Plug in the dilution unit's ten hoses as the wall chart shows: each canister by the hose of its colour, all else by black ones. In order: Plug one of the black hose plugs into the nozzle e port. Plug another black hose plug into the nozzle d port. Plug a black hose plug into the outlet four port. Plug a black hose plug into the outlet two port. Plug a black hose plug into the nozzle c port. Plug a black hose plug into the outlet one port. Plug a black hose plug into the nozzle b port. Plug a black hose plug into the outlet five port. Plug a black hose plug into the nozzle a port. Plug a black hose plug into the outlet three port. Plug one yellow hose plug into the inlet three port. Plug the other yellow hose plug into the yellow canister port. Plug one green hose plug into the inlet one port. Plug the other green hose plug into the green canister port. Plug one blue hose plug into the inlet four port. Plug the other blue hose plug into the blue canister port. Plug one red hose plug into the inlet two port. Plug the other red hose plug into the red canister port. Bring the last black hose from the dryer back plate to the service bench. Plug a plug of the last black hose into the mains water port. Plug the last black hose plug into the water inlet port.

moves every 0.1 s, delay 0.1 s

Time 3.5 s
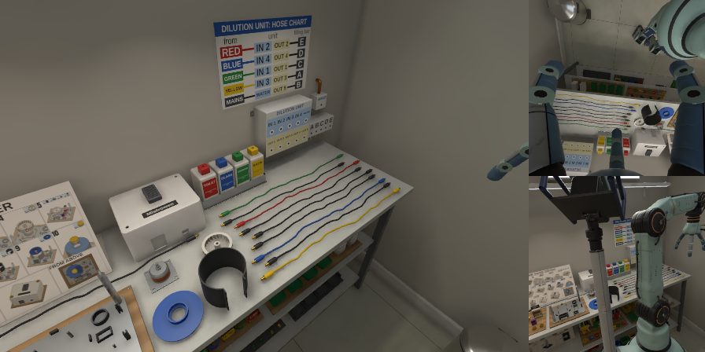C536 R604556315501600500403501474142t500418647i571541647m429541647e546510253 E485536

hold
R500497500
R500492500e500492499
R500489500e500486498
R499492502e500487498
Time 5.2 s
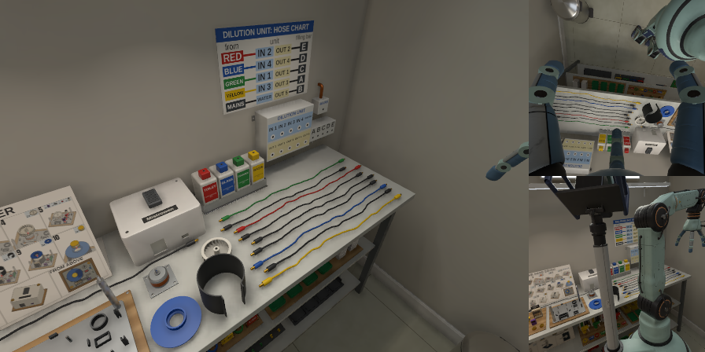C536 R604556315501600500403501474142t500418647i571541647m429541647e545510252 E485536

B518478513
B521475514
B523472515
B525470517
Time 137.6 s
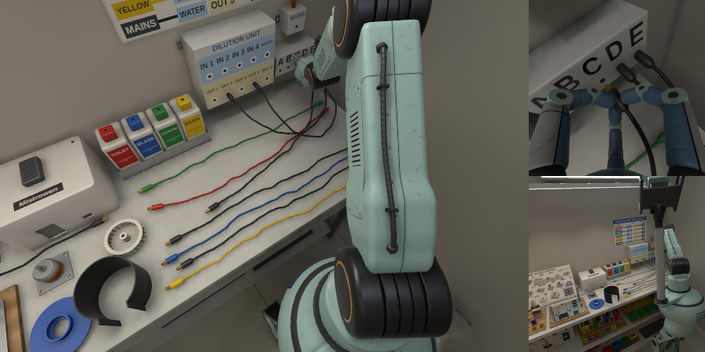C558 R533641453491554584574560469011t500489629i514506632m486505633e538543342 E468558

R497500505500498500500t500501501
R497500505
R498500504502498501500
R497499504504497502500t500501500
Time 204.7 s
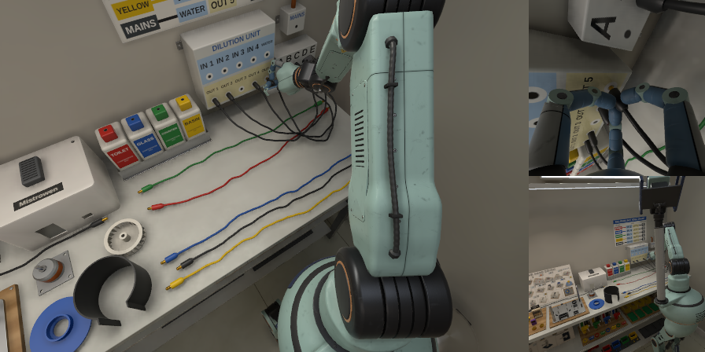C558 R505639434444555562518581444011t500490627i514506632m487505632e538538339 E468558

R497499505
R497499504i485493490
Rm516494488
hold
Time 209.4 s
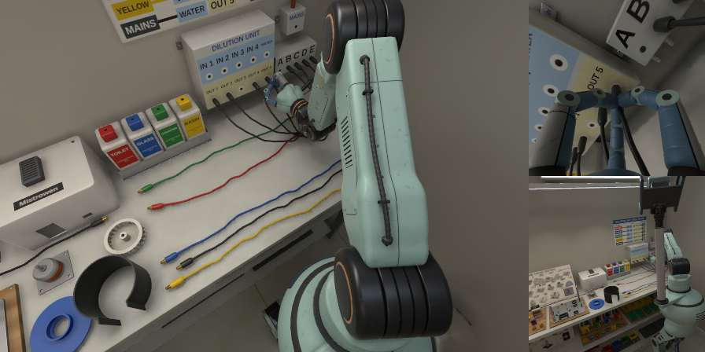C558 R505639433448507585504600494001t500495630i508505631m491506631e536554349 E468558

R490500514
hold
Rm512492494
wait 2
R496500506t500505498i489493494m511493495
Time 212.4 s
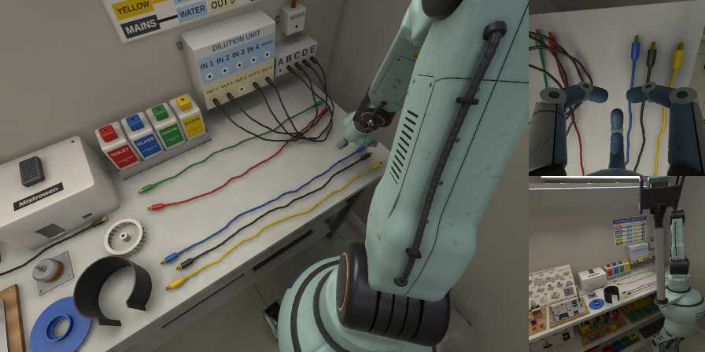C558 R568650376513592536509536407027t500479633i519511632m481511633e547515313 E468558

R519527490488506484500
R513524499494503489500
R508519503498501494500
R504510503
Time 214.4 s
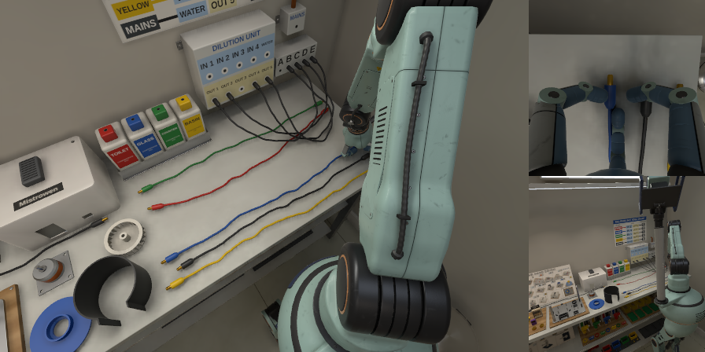C558 R580669388535591522509520402026t500479633i519511633m485511631e549535335 E468558

R492501514m495499502
R495498509501500500500
R499495503m495499502
R503489497m496500502
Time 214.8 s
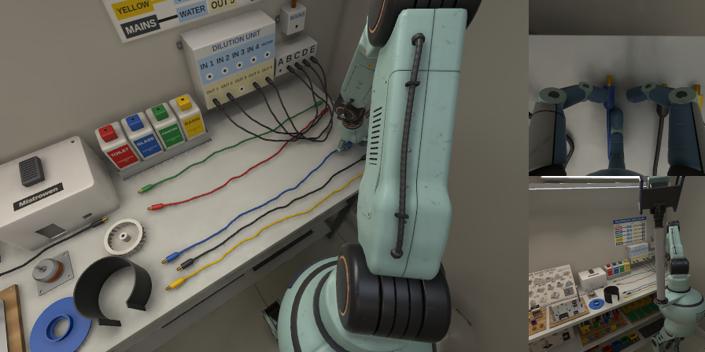C558 R577669392534591522509520402027t500479633i519511633m481510633e547536336 E468558

R507485492m500501500
R514489483m502501499
R522495475
R525499472
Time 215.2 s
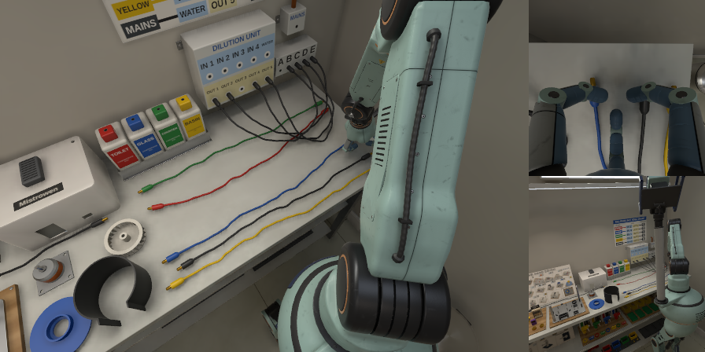C558 R582664387534591522509521403028t500479633i519511633m480511633e549531332 E468558

R524501474
R517506481
R509511489
R504513494
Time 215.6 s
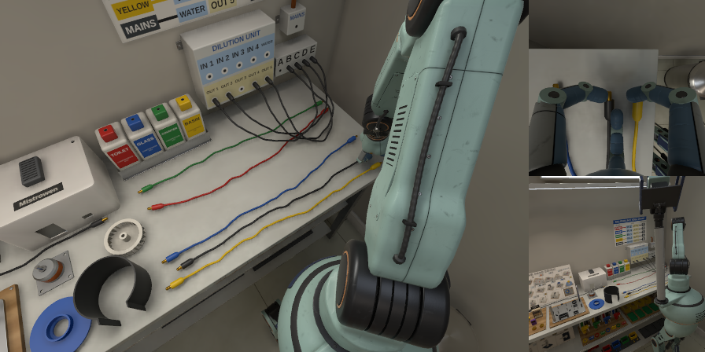C558 R591666377534591523509521403028t500479633i519511633m481511633e555529329 E468558

R501511499
R499507502
R497502505
R494501510
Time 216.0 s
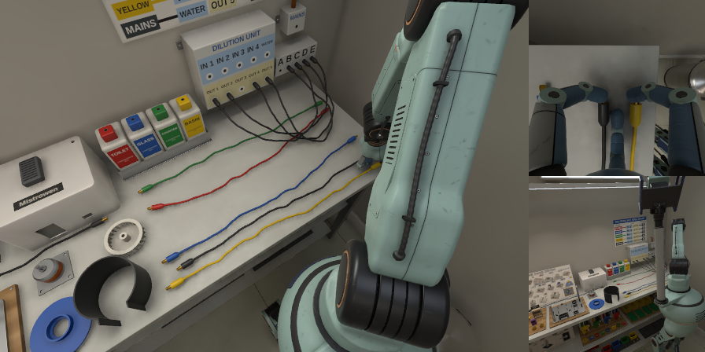C558 R591669377534591522509521403026t500479633i519511633m483511631e556532332 E468558

R492501514m498500502
R494498511m497500502
R498495504m496499502
R498490500500498499500
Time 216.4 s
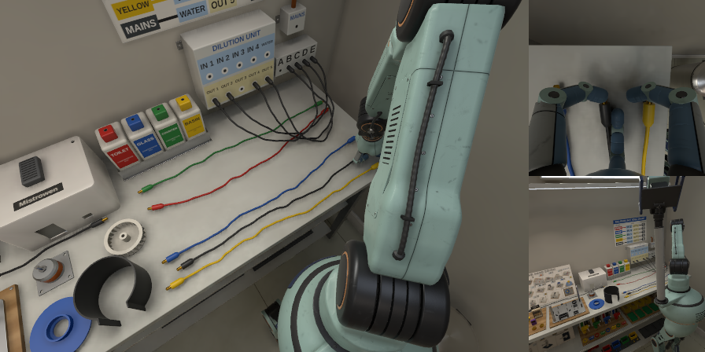C558 R589669380534591522509520402027t500479633i519511633m482511633e554533333 E468558

R497486497499495497500m499500500
R493490496496489494500m501501500
R491495496494483491500
R490499496493480490500
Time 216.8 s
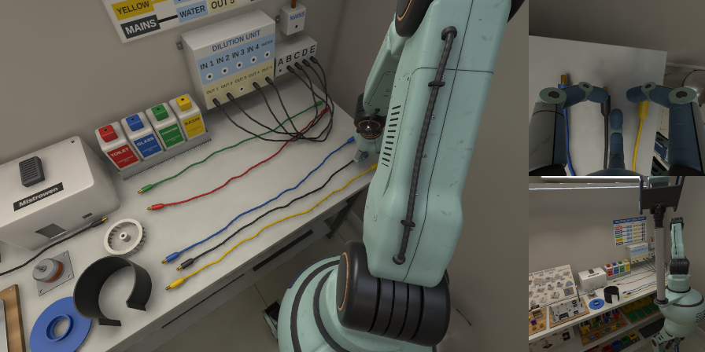C558 R586664379538589523526514404028t500479633i519511633m481511633e551529330 E468558

R489500496493479490500
R489500496494479490500
R489500496494479490500
R489500496493480490500
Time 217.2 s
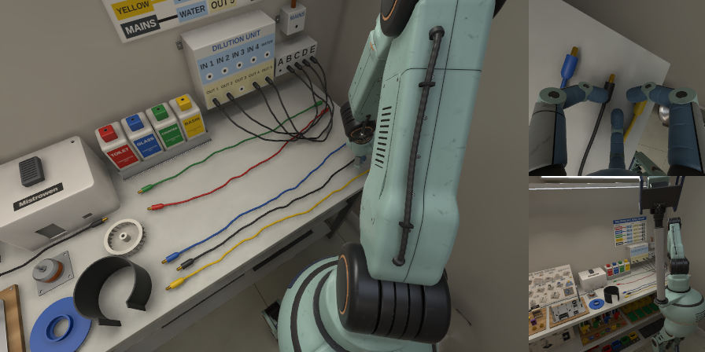C558 R582664377543586527553501415027t500479633i519511633m482511633e547529330 E468558

R490500497493480489500
R490501496494480489500
R490501496494480490500
R489500496493479490500
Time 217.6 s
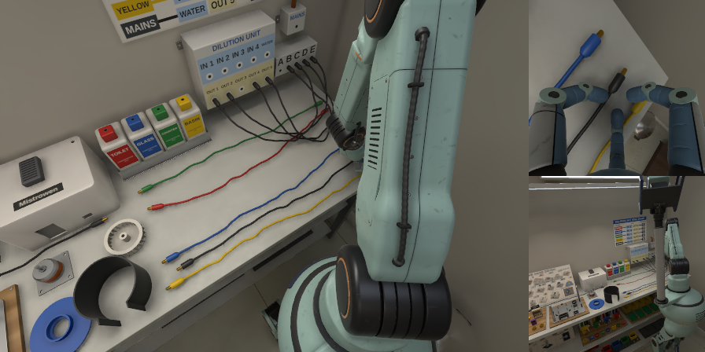C558 R577664376548581533575482436027t500479633i519511633m482511633e543530331 E468558

R490500497494481491500
R494501498496488494500
hold
hold
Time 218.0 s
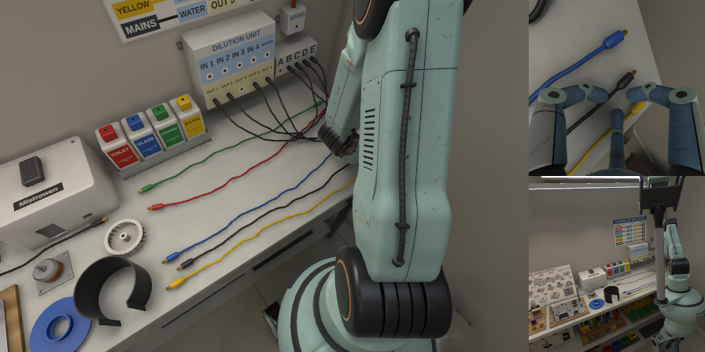C558 R574664375549579538584469456027t500479633i519511633m482511633e540530331 E468558

hold
R508501504
R515502509
R516503511500499500500
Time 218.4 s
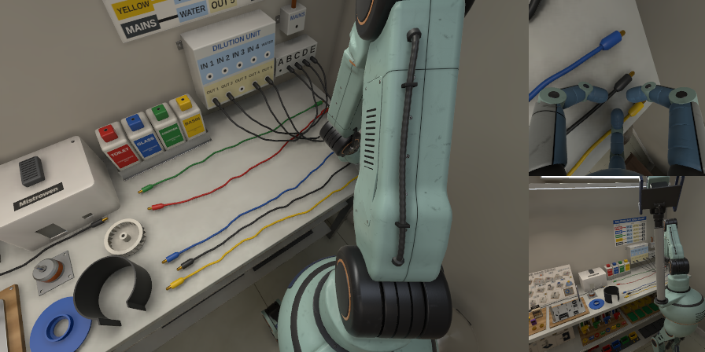C558 R576664376549579538584469456027t500479633i519511633m482511633e541531332 E468558

R513504510
R510506507
R507508505500499501500
R504508502
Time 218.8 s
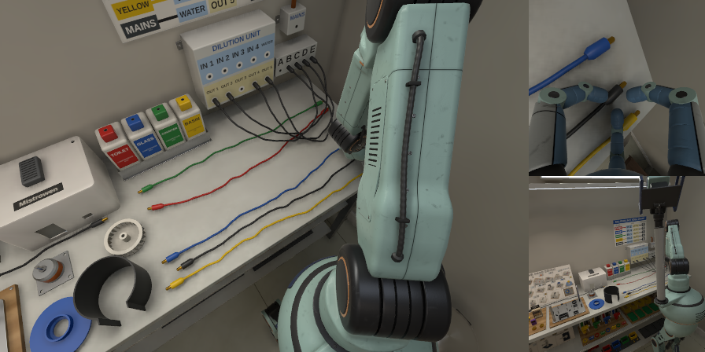C558 R582667380548579538585469457027t500479633i519511633m482511633e545533334 E468558

R502507501
R500507501
R499506500
hold
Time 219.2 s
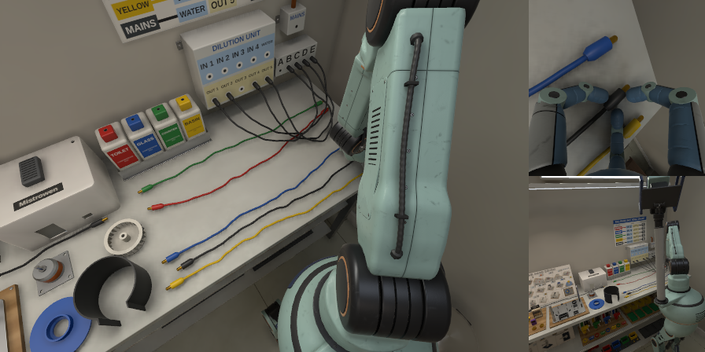C558 R582670381547579539585470457027t500480632i519511633m482511633e546536336 E468558

R500504499t500498501
R500504499500500499500m499499499
Rm499498499
Rt500497502
Rt500503501i495497499m503496500
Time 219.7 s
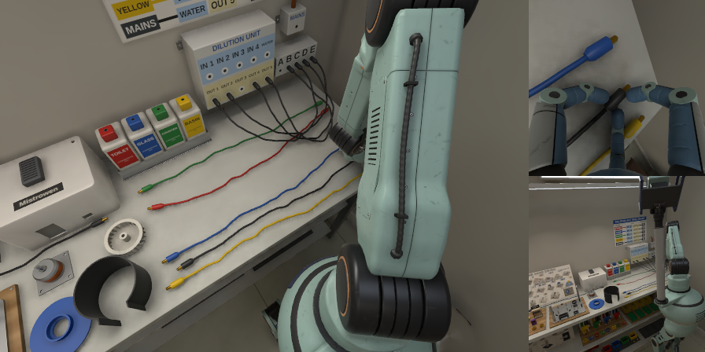C558 R582670381547579539585471457026t500480632i519511633m482512632e546536337 E468558

Rt500504501i495497500m507494501
R500503500m503497501
Rt500504500i496498500m504497500
Rt500499500i495497500m499500500
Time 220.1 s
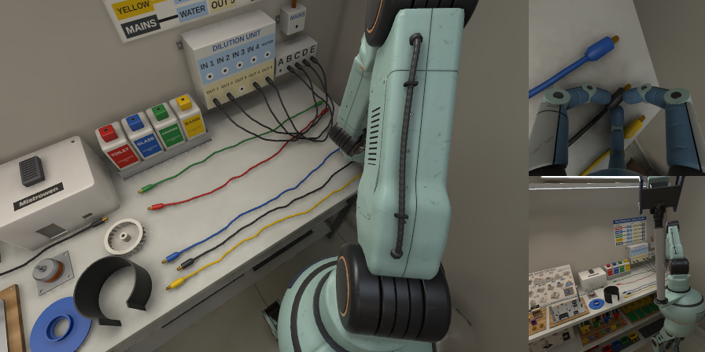C558 R582670381547579539585471457017t500483633i515508633m487509633e546536337 E468558

Rt500501498i497498497m504497497
Rt500502498i496497497m505496496
hold
Ri497499498
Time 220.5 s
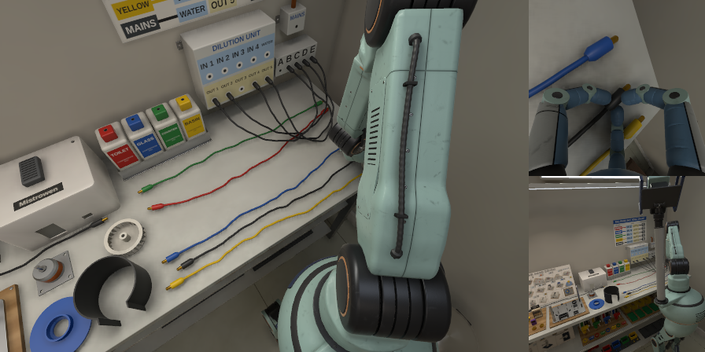C558 R582670381548579539585470457015t500483632i513507631m487508632e546536337 E468558

Rt500503499i497499499m505496497
Rt500504498i497499499m506495496
Ri497498499
Rt500505497i496498499m507494495
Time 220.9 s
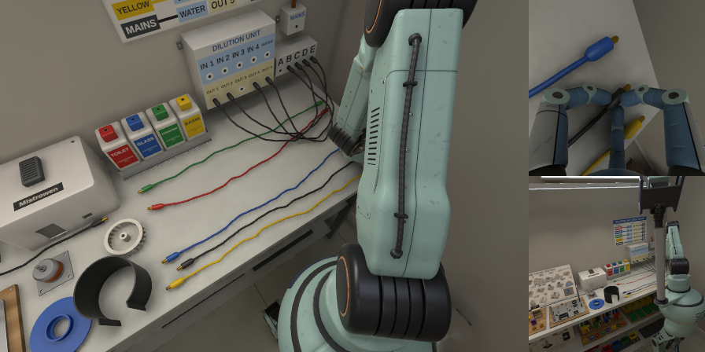C558 R582670381548579539585470457014t500483632i512507630m488508632e546536337 E468558

R501499499
R501496499t500506496i496498498m508493493
R500493500t500506497i497498499m508493494
R500491500t500505497i500500501m506494495
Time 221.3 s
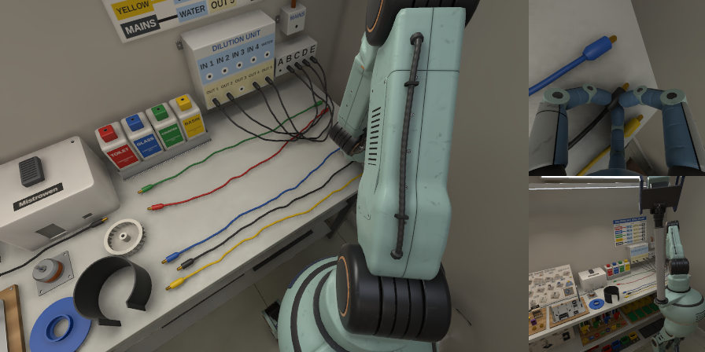C558 R582669380548579539585470457012t500484632i510506630m488508632e546535336 E468558

R500489500
R500486500m505493495
R500483500
R500483500
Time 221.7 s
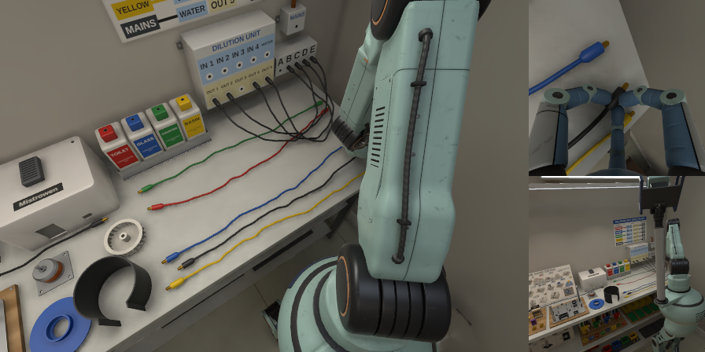C558 R582663381548579539585470457012t500484632i510506630m488508632e545531332 E468558

R500488500
hold
hold
Ri501500501m505492494
hold
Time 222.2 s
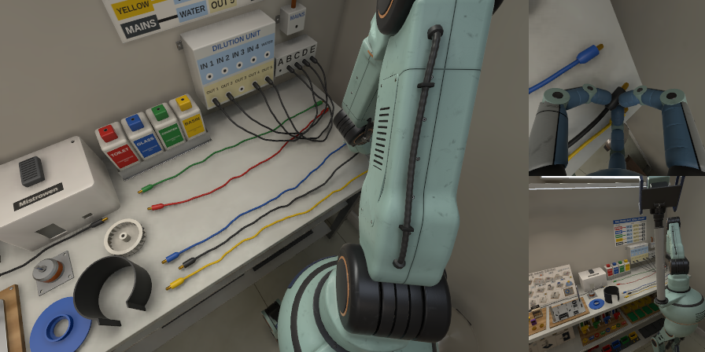C558 R582659381548579539585470457013t500483632i510506630m488508633e545528329 E468558

hold
hold
hold
Rt500506496i501501501
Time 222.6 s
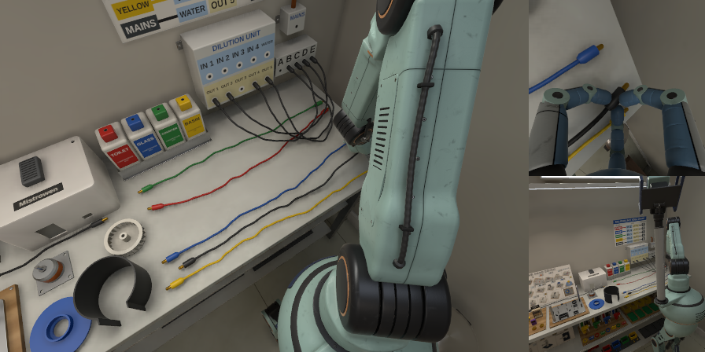C558 R582659381548579539585470457013t500483632i511506631m488508633e545528329 E468558

R500499500
R496490503500495499500
R491478508501489497500
R483473515502484495500
R475473522502481494500
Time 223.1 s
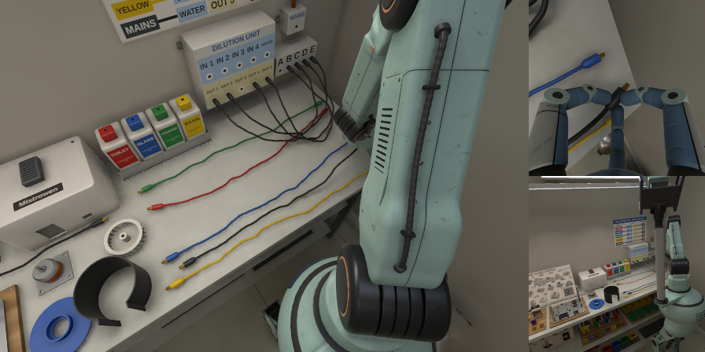C558 R579653383546577545588467466014t500484632i512507631m488508632e544524325 E468558

R470475527502479494500
R470478529502479494500m506492494
R468479530502479494500i499500501
R469480529502479495500t500507495i498499500m507491492
